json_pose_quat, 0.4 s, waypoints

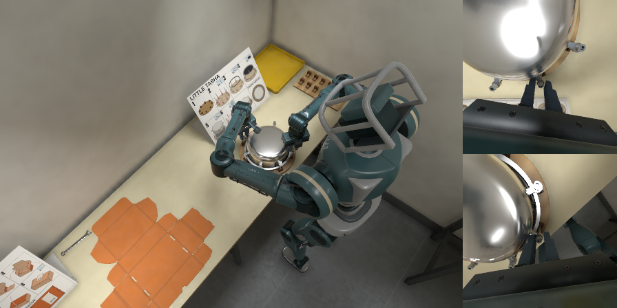R 302 -20 102, 0 -1 -100, -43 -90 1, 17. L 505 102 101, 0 0 -100, 13 99 0, 18. Base. Camera -118 605 1381, 40 -27 -88, -65 -76 -6
{"right": {"position": [0.302, -0.020, 0.102], "rotation": [0.005, 0.976, -0.219, 0.001], "gripper": 0.017}, "left": {"position": [0.505, 0.102, 0.101], "rotation": [0.002, -0.066, -0.998, -0.001], "gripper": 0.018}, "base": [0.000, 0.000, 0.000]}

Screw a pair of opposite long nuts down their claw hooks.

{"right": {"position": [0.302, -0.017, 0.102], "rotation": [0.002, 0.970, 0.242, -0.002], "gripper": 0.018}, "left": {"position": [0.505, 0.103, 0.101], "rotation": [0.000, 0.388, -0.922, 0.000]}}
